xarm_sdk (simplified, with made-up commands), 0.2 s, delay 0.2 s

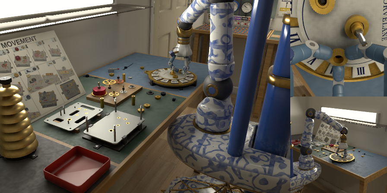R 299 -239 822, 0 0 -100, 72 -69 1, 20, tips 0 -18 132, 16 9 132, -15 9 131. Base. Camera -139 982 1269, 42 -81 -41, -88 -47 2
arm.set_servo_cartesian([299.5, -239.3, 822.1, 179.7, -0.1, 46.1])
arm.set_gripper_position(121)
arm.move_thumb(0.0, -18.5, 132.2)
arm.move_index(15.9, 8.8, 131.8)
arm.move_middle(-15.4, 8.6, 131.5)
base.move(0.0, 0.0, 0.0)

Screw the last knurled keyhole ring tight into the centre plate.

arm.set_servo_cartesian([299.3, -239.2, 816.9, 179.7, -0.1, 46.1])
arm.set_gripper_position(32)
arm.move_thumb(0.0, -13.2, 129.6)
arm.move_index(8.6, 4.6, 127.5)
arm.move_middle(-8.6, 4.8, 126.7)
base.move(0.0, -0.1, 0.0)
